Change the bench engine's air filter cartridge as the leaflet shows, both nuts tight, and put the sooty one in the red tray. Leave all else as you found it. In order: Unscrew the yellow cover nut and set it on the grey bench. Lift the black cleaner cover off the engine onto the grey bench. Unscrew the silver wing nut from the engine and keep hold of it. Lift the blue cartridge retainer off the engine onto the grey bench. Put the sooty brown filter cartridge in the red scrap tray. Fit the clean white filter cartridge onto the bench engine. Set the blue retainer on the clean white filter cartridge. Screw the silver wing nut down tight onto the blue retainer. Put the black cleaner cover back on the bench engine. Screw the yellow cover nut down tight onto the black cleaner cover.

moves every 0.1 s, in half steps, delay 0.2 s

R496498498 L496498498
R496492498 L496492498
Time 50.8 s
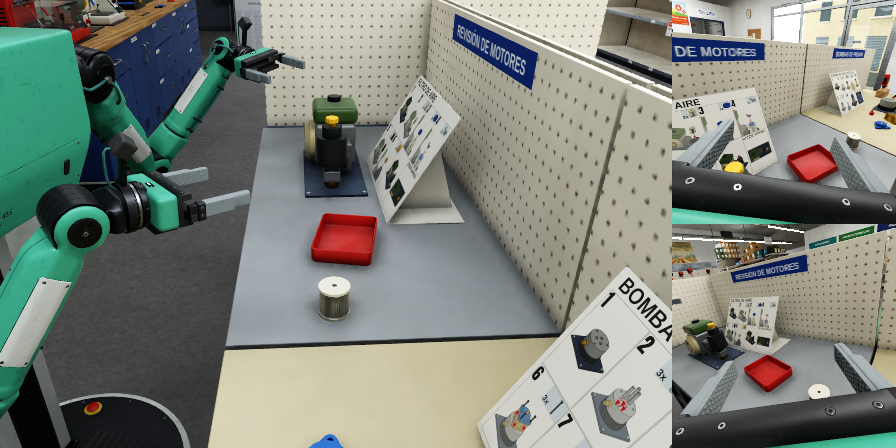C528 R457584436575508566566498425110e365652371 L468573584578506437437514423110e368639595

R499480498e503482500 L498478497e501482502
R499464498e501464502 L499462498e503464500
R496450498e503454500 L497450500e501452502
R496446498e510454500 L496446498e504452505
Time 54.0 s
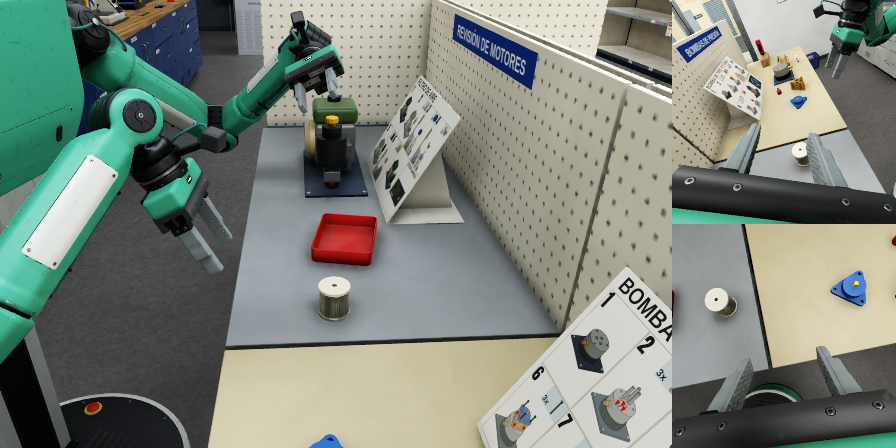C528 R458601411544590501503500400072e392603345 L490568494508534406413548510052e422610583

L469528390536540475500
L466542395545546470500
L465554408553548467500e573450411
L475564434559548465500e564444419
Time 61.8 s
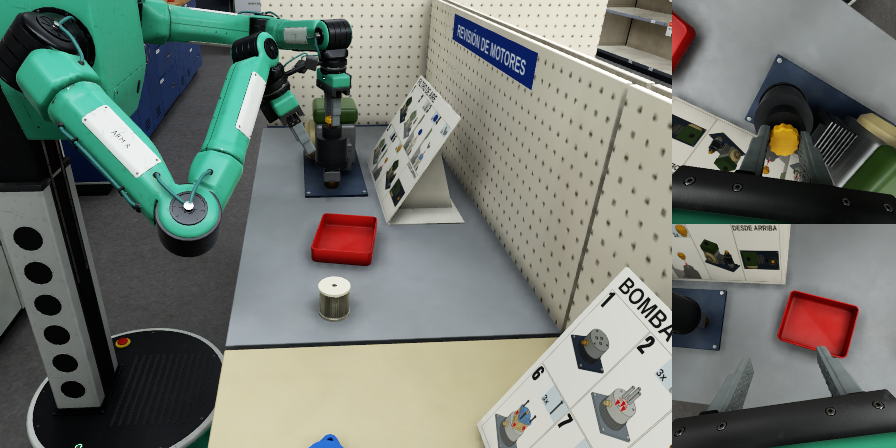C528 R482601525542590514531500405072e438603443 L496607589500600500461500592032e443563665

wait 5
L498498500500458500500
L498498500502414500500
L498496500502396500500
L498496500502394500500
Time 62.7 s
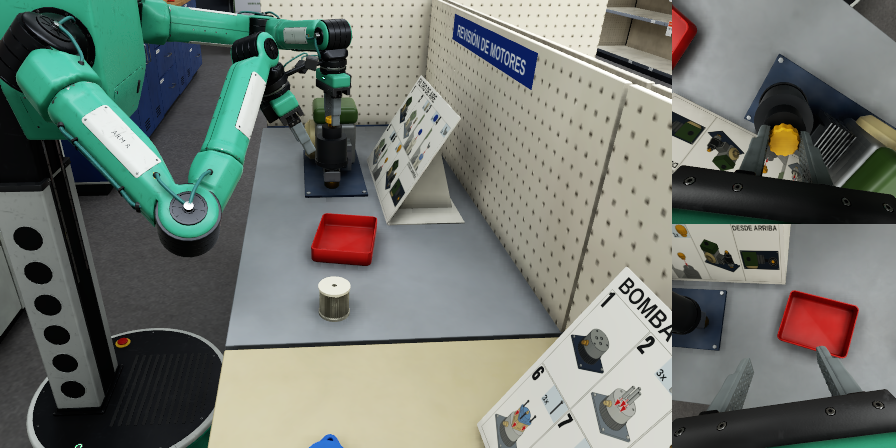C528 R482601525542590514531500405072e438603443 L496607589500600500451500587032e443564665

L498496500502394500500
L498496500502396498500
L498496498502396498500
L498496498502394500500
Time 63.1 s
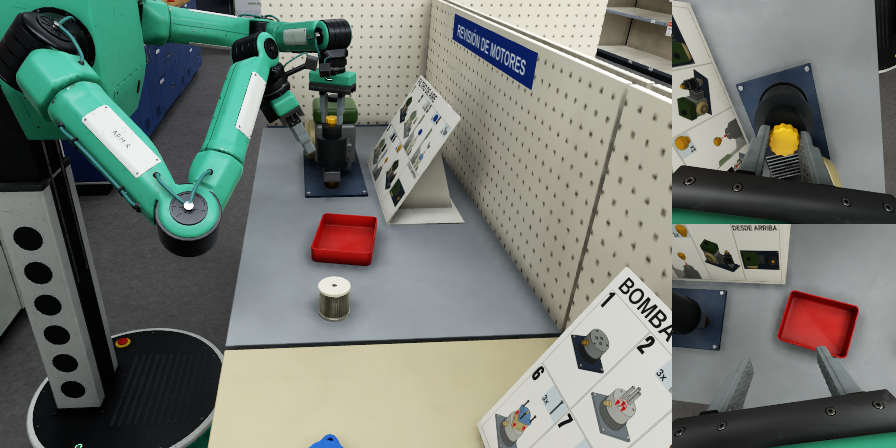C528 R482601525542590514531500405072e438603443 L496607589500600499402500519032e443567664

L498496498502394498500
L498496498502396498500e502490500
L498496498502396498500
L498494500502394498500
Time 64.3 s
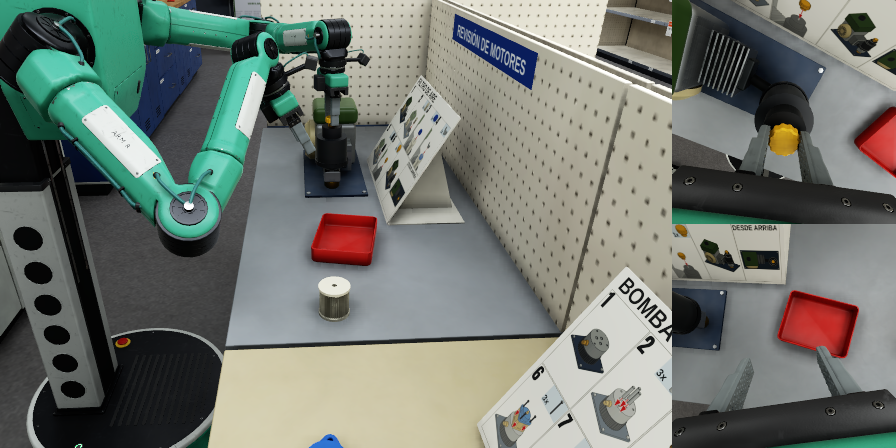C528 R482601525542590514531500405072e438603443 L496607589500600499551499414032e442568664

L498494500502394500500e506484496
L498492500502394500500
L498492500502396500500e506488494
L498492500502402500500e504500492
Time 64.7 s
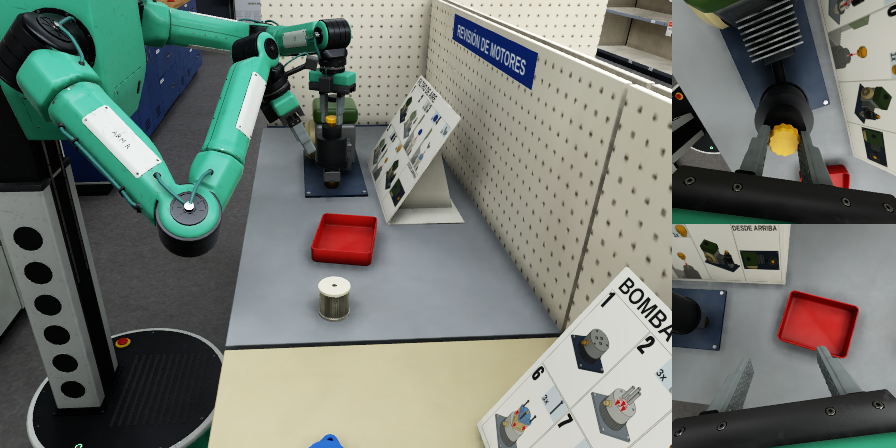C528 R482601525542590514531500405072e438603443 L496607589500600499597499475032e442567664

L498492500502438500500
L498492500502476500500
hold
hold
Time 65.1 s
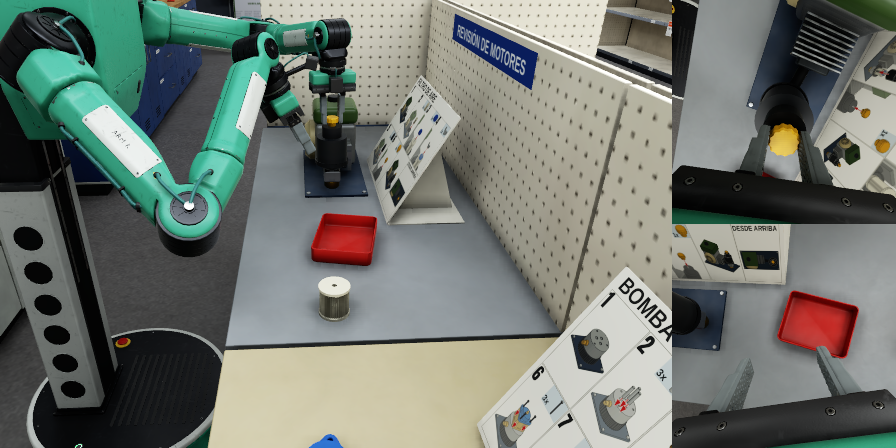C528 R482601525542590514531500405072e438603443 L496607589500600499596500529032e443568664

L498494500500546500513
L498494500500592502500
L498496502500612502500
L498500500500612500500
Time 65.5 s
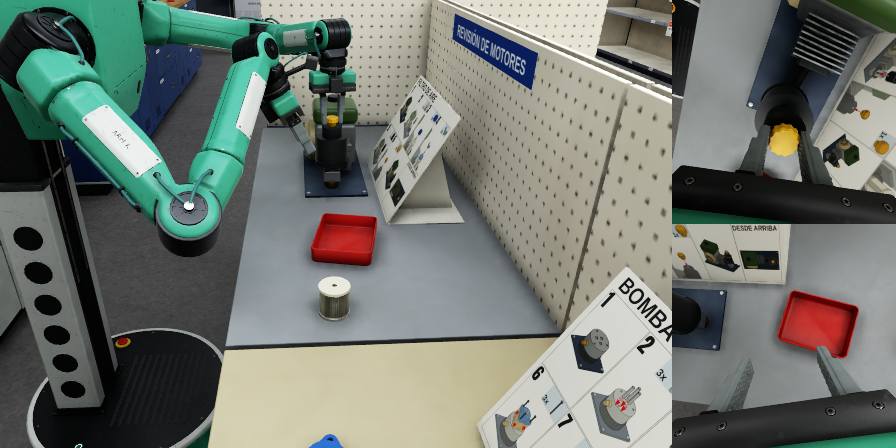C528 R482601525542590514531500405072e438603443 L496606589500600499598500519040e443567664

L498500500500612500500
L496498500500610500500
L496500502500612500500
L496500502500612500500
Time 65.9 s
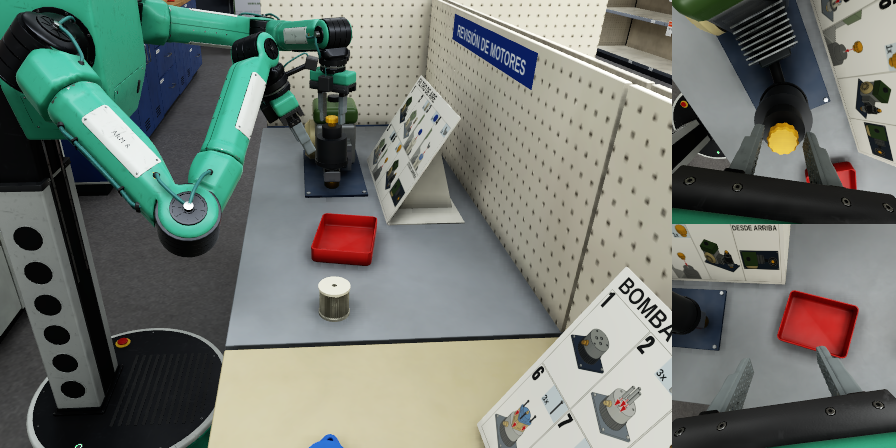C528 R482601525542590514531500405072e438603443 L496606589500600500581500441045e443564664

L498498500498612502500
L498498500498612502500
L498500500498612500500
L498498500500612500500
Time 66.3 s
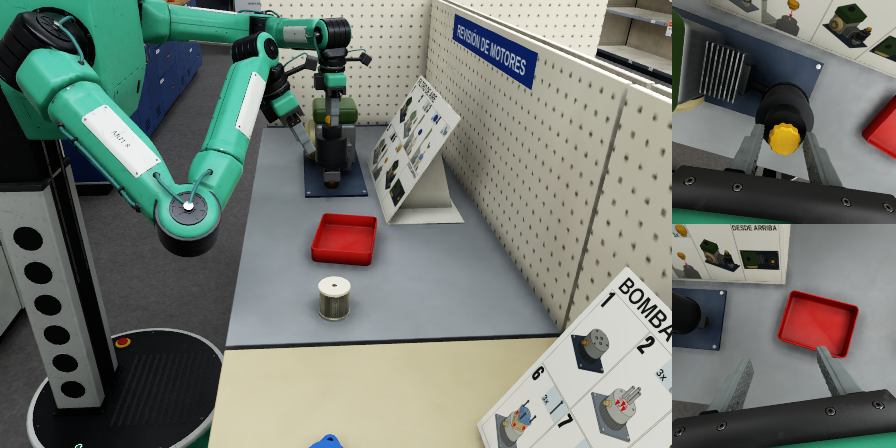C528 R482601525542590514531500405072e438603443 L496606589500600500503500400045e443562665

L498498500500612500500
L498498500500612500500
L498498500498612500500
L498498500498612502500
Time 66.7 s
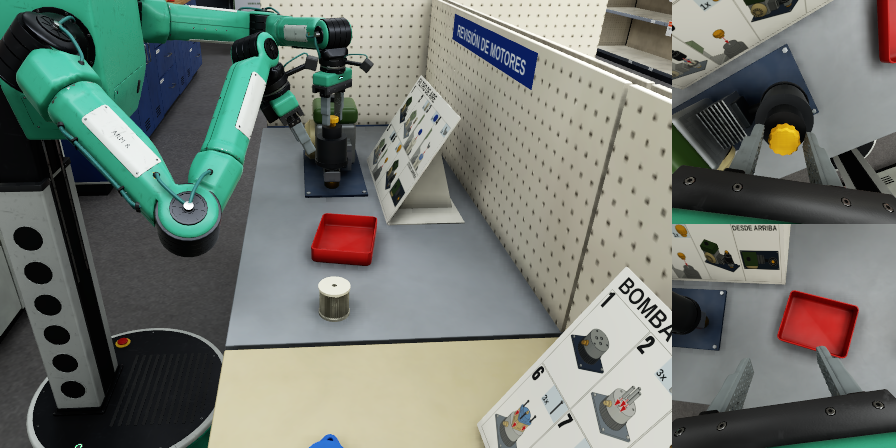C528 R482601525542590514531500405072e438603443 L496606589500600500429500430045e443560665

L498498500500612502500
L496498500500612500500
L496500500498612500500
L498500500498612502500
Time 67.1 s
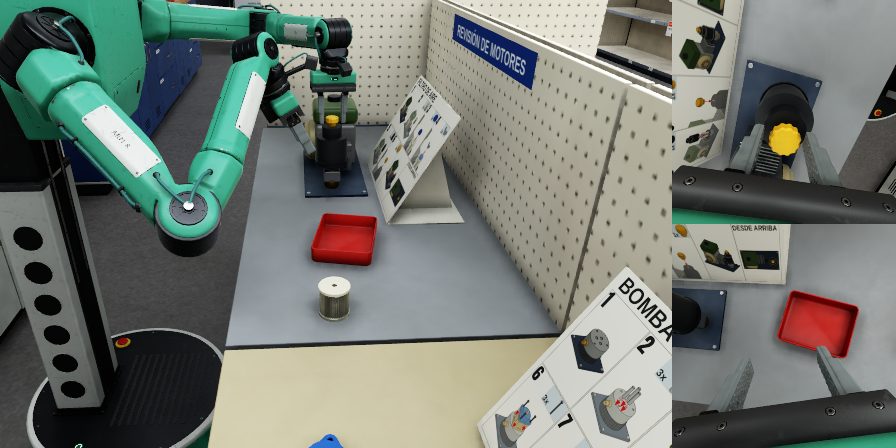C528 R482601525542590514531500405072e438603443 L496606589500600500400500494045e443559665

L498498500500612500500
L498498500500612500500
L498498500500612500500
L498498500500612502500
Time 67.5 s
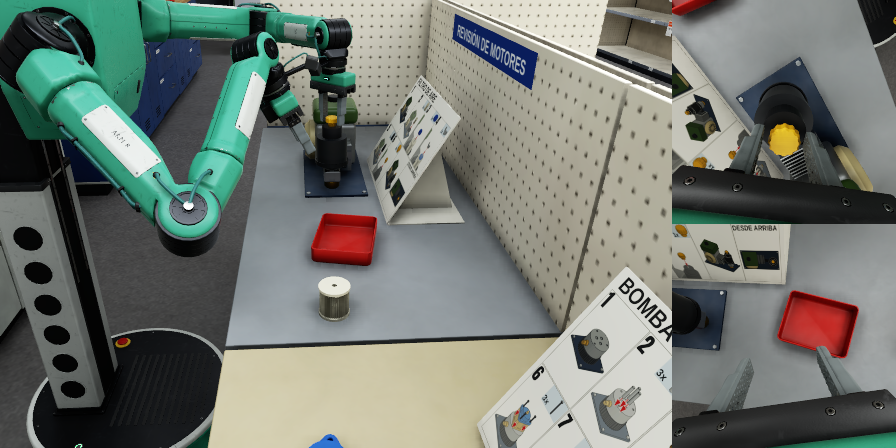C528 R482601525542590514531500405072e438603443 L496607589500600500427500569045e443557666

L498498500500612502500
L498498502498612500500
L498498500498612500500
L496498500500598500460
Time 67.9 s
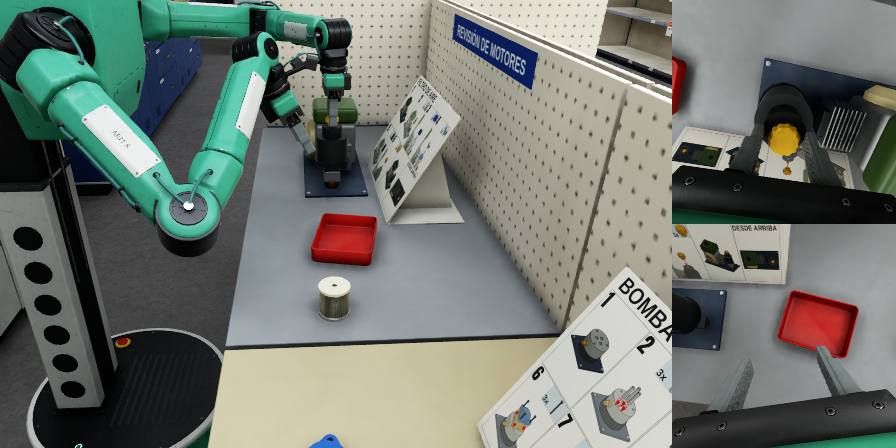C528 R482601525542590514531500405072e438603443 L496606589500600500501500600045e444556665

L498498500500522500460
L498498500500438500460
L498498500500396500500
L496498500502388500500
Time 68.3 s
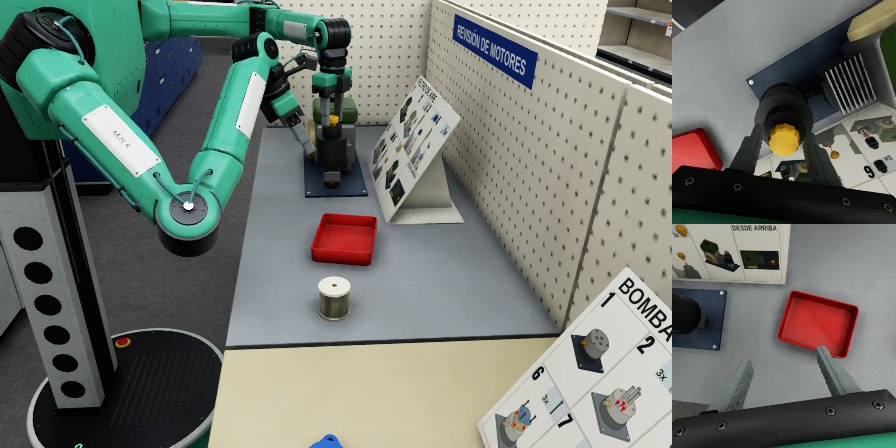C528 R482601525542590514531500405072e438603443 L496606589500600500548500588045e443556666

L498498500502388500490e502500496
L498498500502390500490
L498498500502388498490
L498498500502388498500
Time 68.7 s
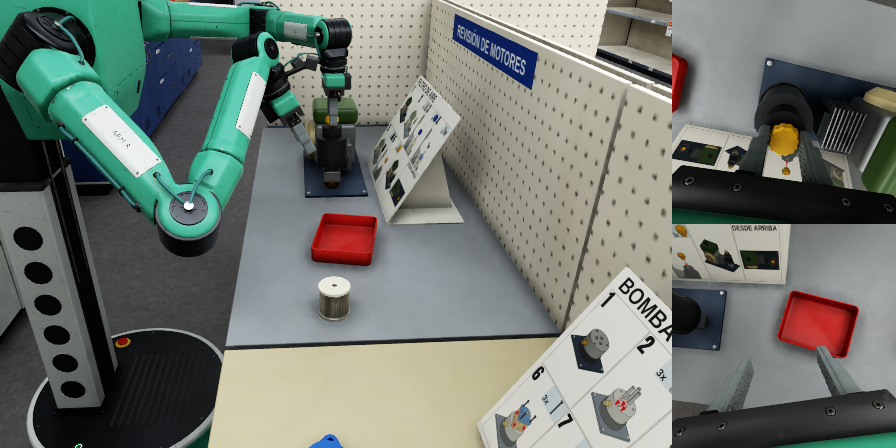C528 R482601525542590514531500405072e438603443 L496606589500600499469500595032e443556666

L498498500502388500500
L498498500502388500500
L498496500502388500500
L498496500502386500500
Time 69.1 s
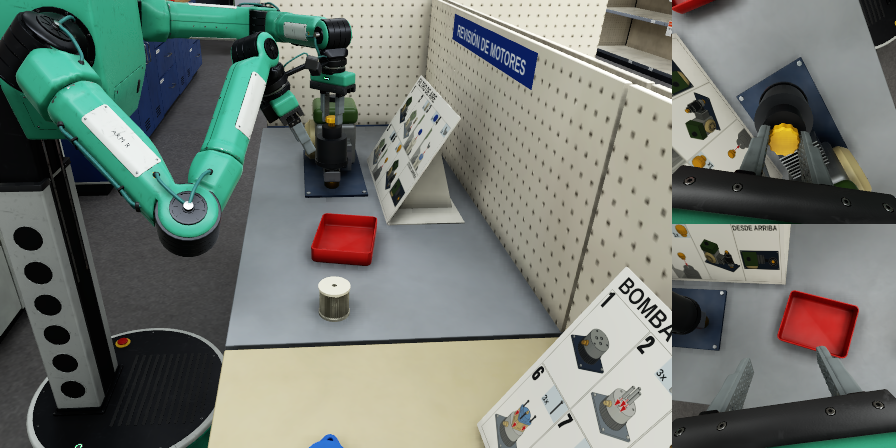C528 R482601525542590514531500405072e438603443 L496606589500600499409500542032e443558666

L498496500502388500500
L498496500502388500500
L498496498502388498500
L498496498502388498500
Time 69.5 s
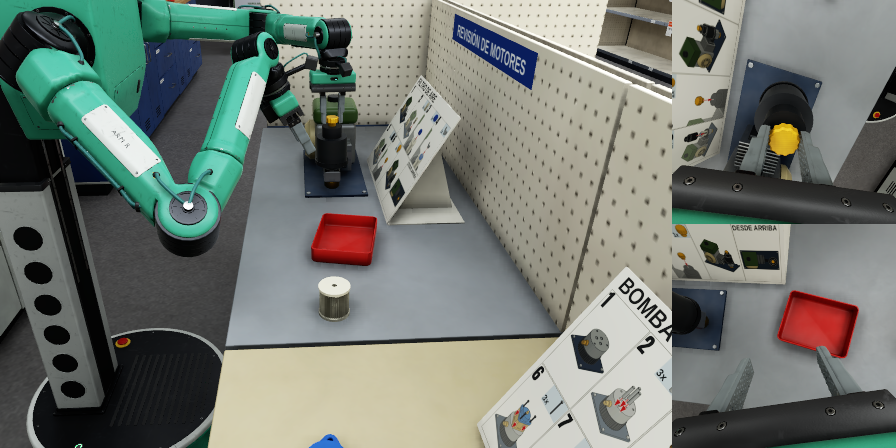C528 R482601525542590514531500405072e438603443 L496606589500600500407500463032e443560665

L500496500502388498500
L500496500502388498500
L500496500502388498500
L500496500504386498500
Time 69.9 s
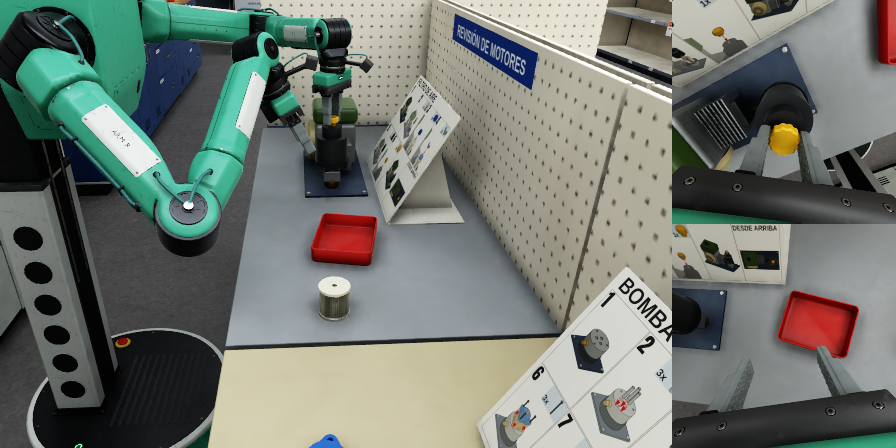C528 R482601525542590514531500405072e438603443 L496606589500600499455499411032e443561665

L500496500504388500500e504498494
L500494500504388500500
L500494500504388500500
L500494500502388500500
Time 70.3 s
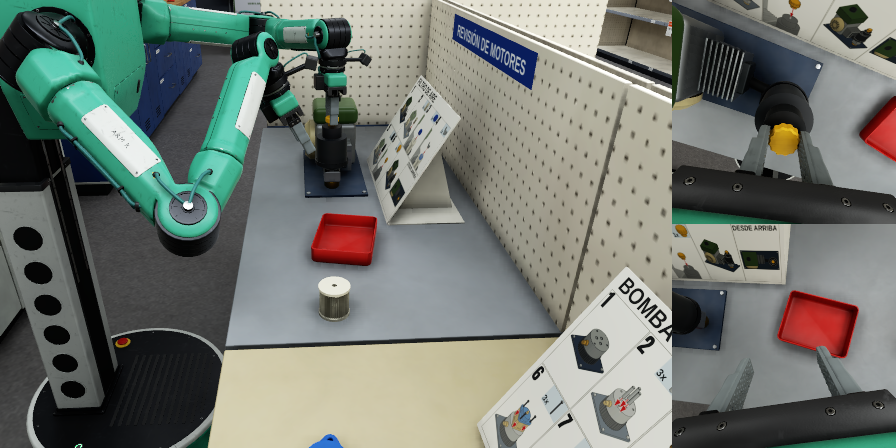C528 R482601525542590514531500405072e438603443 L496606589500600499544499410032e443563665

L500494500502388500500
L498494500502388500500
L498494500502388500500
L498494500502394500500
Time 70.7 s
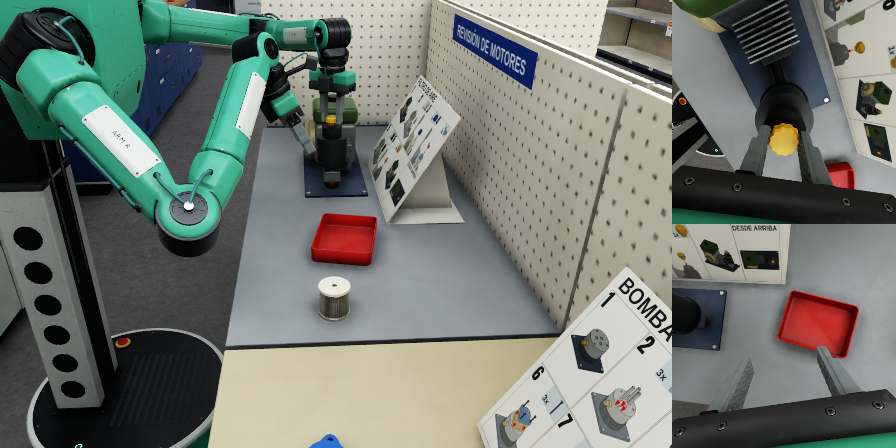C528 R482601525542590514531500405072e438603443 L496606589500600499596500470032e443566664

L498494500502432500500
L498494500502474500500
hold
hold
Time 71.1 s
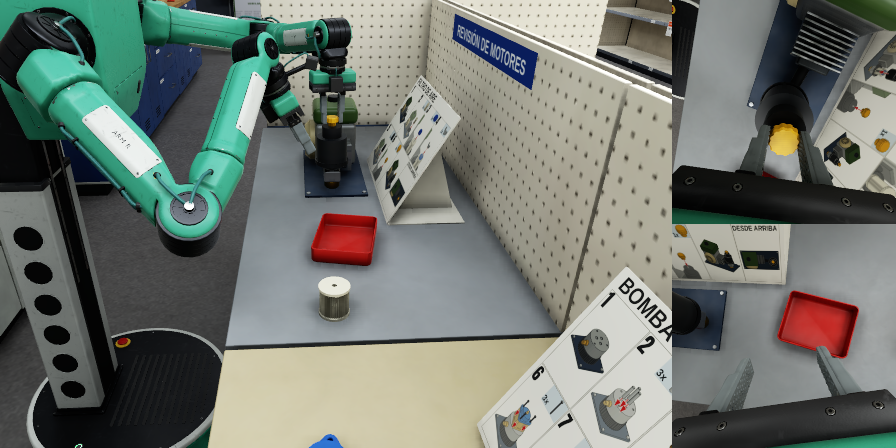C528 R482601525542590514531500405072e438603443 L496606589500600499595500530032e443567664

L498494500500546500513
L498494500500592500500
L498494502500610500500
L498500502500612502500
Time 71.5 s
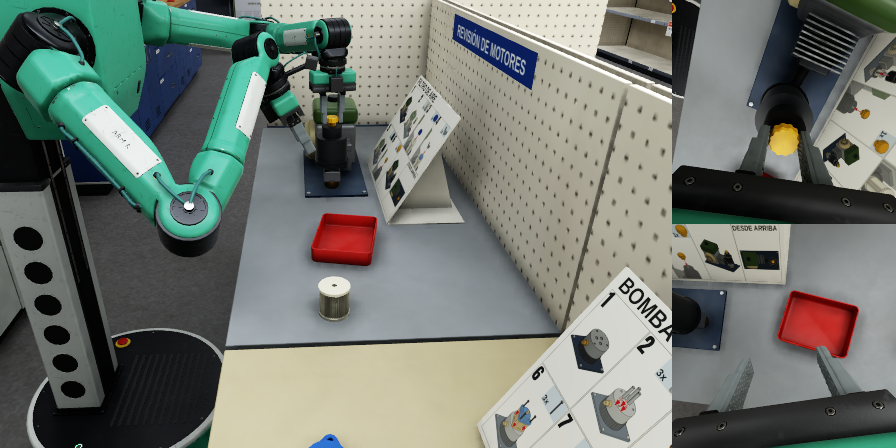C528 R482601525542590514531500405072e438603443 L496606589500600499600500509044e443566664

L498500500500612502500
L498500500500612500500
L496500500500612500500
L496498500500612500500
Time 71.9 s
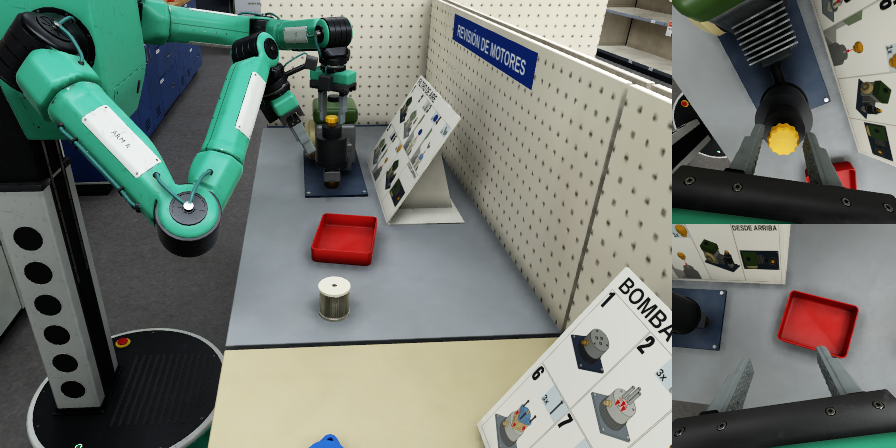C528 R482601525542590514531500405072e438603443 L496606589500600500581500442045e443564664

L498498500498612500500
L498498500498612500500
L498500500498612500500
L498498500500612500500
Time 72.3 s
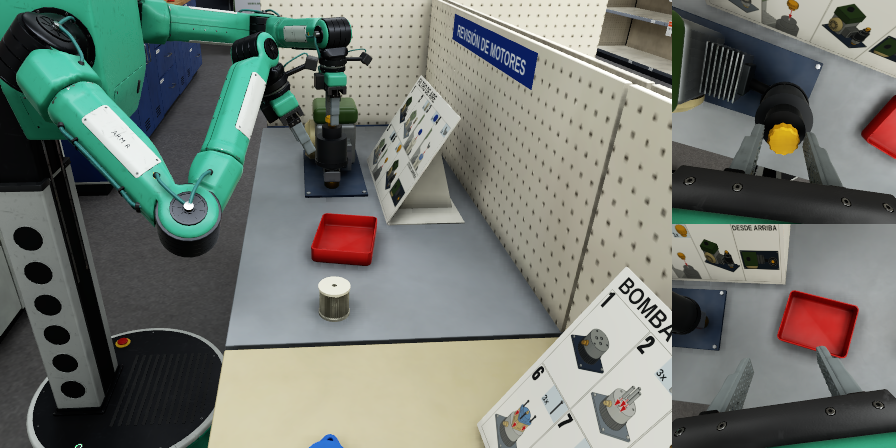C528 R482601525542590514531500405072e438603443 L496606589500600500503500400045e443561665

L498498502500612500500
L498498500500612502500
L498498500500612502500
L498498500498612500500
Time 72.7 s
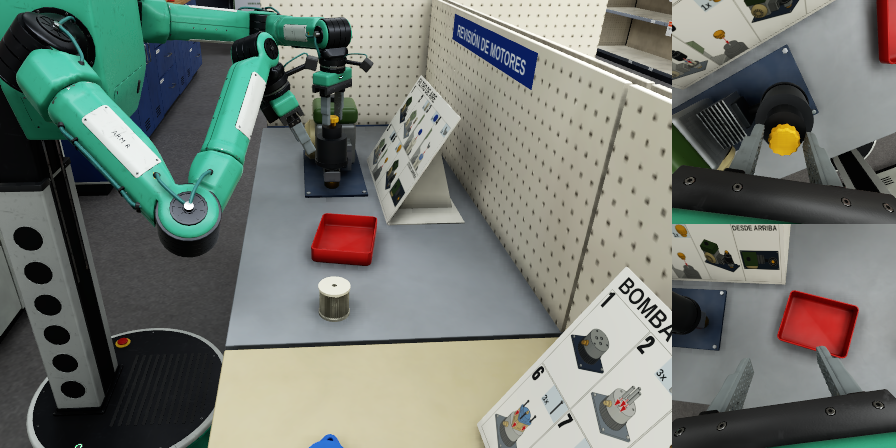C528 R482601525542590514531500405072e438603443 L496606589500600500436500423045e443560665

L496500500498612500500
L496500500500612500500
L498498500500612502500
L498498500500612502500
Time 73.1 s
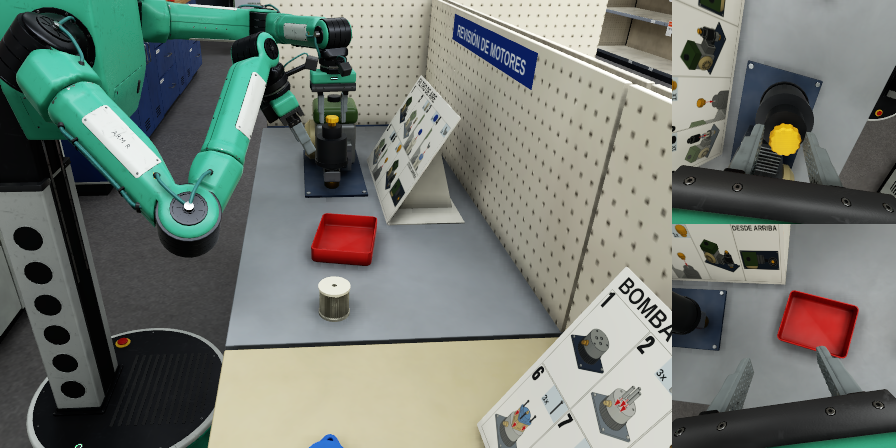C528 R482601525542590514531500405072e438603443 L496606589500600500400500505045e443558666

L498498500498610500500
L498498500498612500500
L498498502500612500500
L498498500500612500500
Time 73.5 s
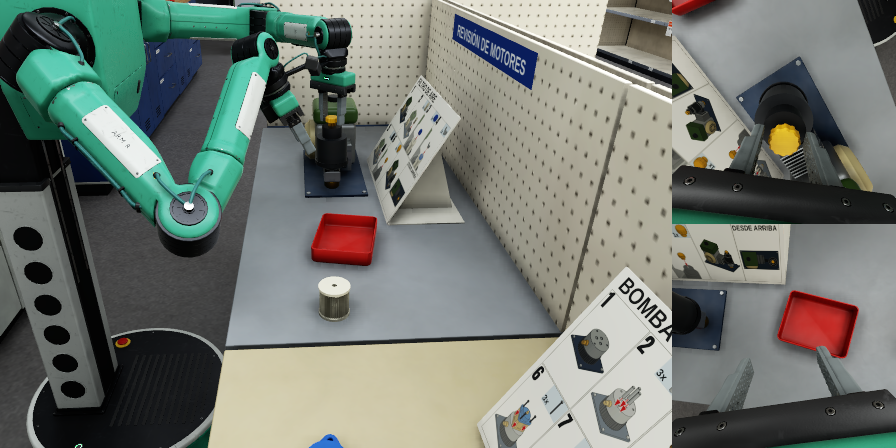C528 R482601525542590514531500405072e438603443 L496606589500600500427500569045e443557666

L498498500500612502500
L498498500500612502500
L496498500500612500500
L496498500500598500460
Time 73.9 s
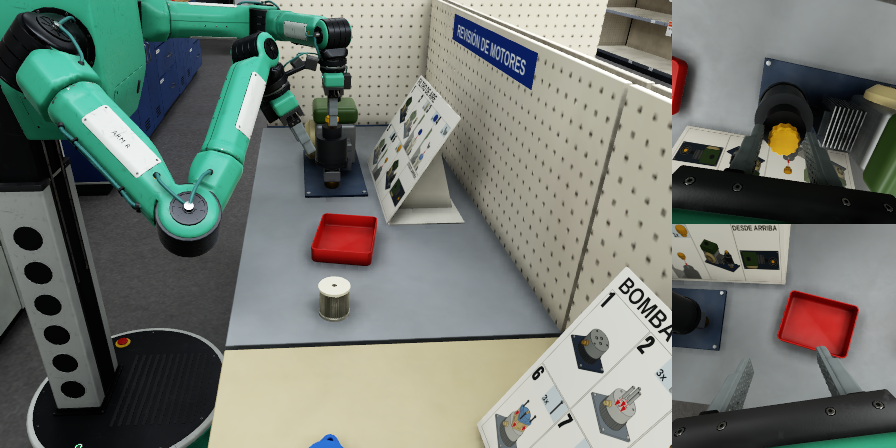C528 R482601525542590514531500405072e438603443 L496606589500600500511500599045e444556666

L498498500500520500460
L498498500500438500460
L498498500500396500490
L498498500500388498490e502502496
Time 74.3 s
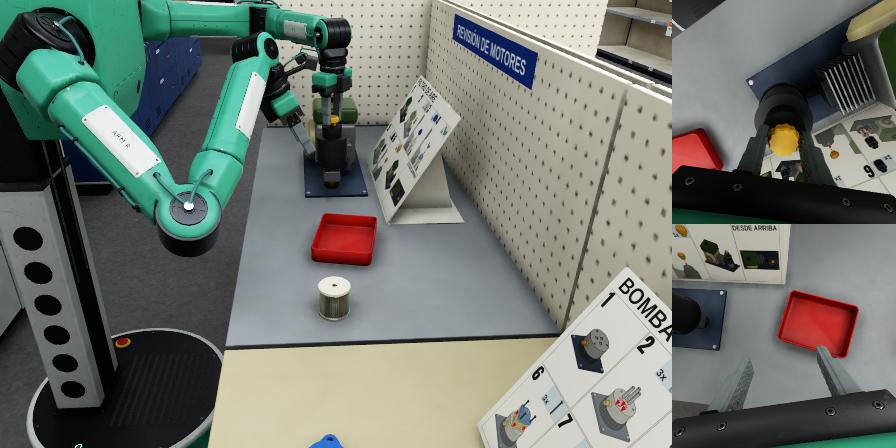C528 R482601525542590514531500405072e438603443 L496606589500600500554500584033e444555666

L498498500502388498490
L498498500502388500500
L498498500502388500500
L498498500502388498500
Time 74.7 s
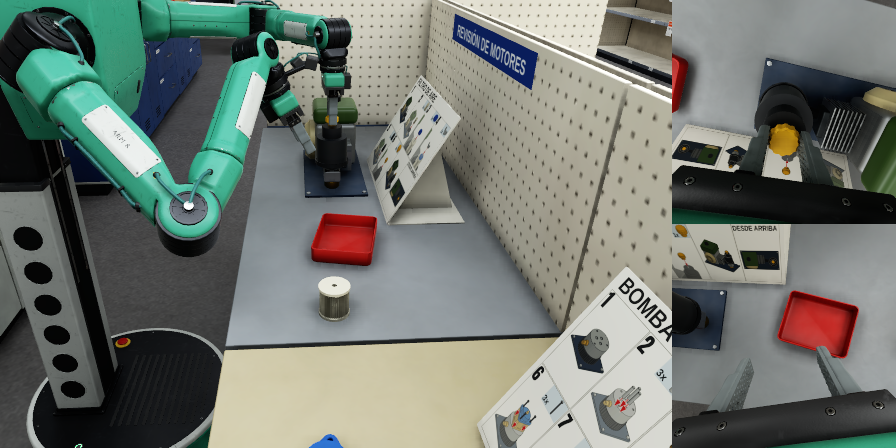C528 R482601525542590514531500405072e438603443 L496606589500600500479500598033e443556666

L498498500502388500500
L498498500502388500500
L498498500502386500500
L498496500502388500500
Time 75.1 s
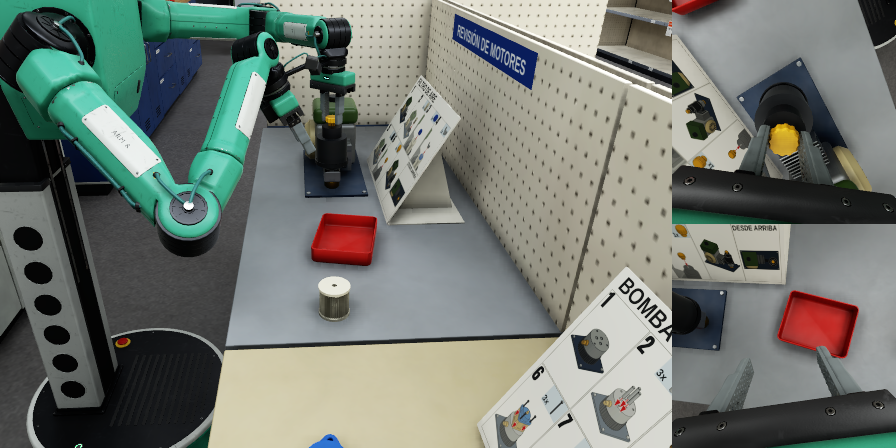C528 R482601525542590514531500405072e438603443 L496606589500600499409500542033e443558666

L498496500502388500500
L498496500502388500500
L498496500502388500500
L498496500502388500500
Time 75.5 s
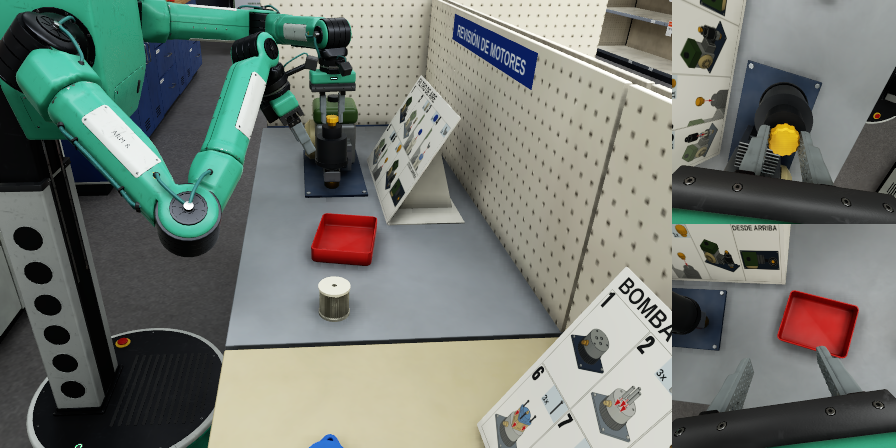C528 R482601525542590514531500405072e438603443 L496606589500600499407500463033e443560666

L498496500502388500500e504502492
L498496500502388500500
L498496500502388500500
L498496500502388500500
